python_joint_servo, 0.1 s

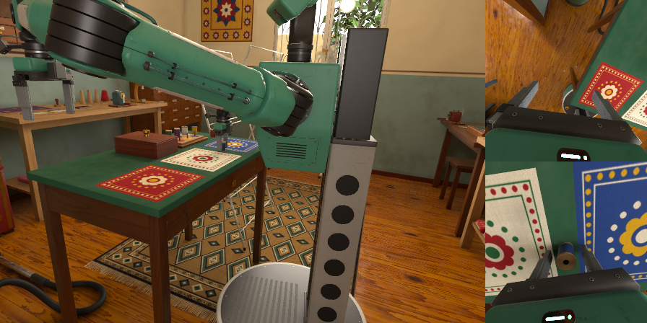R joints 91 83 -105 132 -99 79 -121, 393 -371 801, 0 0 -100, -16 -99 0, 59. L joints 116 50 -103 89 -74 98 -142, 619 352 1040, 0 0 -100, 0 -100 0, 110. Torso joints 519. Base. Camera 26 936 1148, 19 -94 -29, -98 -21 4
right.servo_j([1.588, 1.452, -1.834, 2.295, -1.733, 1.375, -2.117])
right.gripper.move(0.059)
left.servo_j([2.031, 0.877, -1.796, 1.549, -1.293, 1.717, -2.484])
left.gripper.move(0.110)
torso.move(0.519)
base.move(0.000, 0.000, 0.000)

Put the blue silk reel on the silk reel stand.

right.servo_j([1.598, 1.452, -1.842, 2.296, -1.732, 1.375, -2.117])
